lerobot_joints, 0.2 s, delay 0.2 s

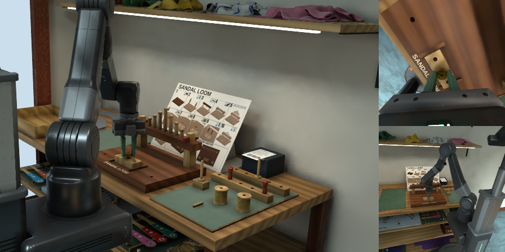R joints -44 39 99 0 41 -24, 420 253 77, 0 0 -100, 93 -38 0, 25. Torso joints 480. Base. Camera -524 -1056 626, 66 70 -26, 73 -68 5
{"j1.pos": -43.6, "j2.pos": 39.4, "j3.pos": 99.2, "j4.pos": -0.1, "j5.pos": 41.5, "j6.pos": -24.2, "grip.pos": 23, "t1.pos": 480.4, "forward.pos": 0.0, "left.pos": 0.0, "turn_left.pos": 0.0}

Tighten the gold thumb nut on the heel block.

{"j1.pos": -43.6, "j2.pos": 39.5, "j3.pos": 99.0, "j4.pos": -0.1, "j5.pos": 41.6, "j6.pos": 24.8, "grip.pos": 18, "t1.pos": 480.4, "forward.pos": 0.0, "left.pos": 0.0, "turn_left.pos": 0.0}
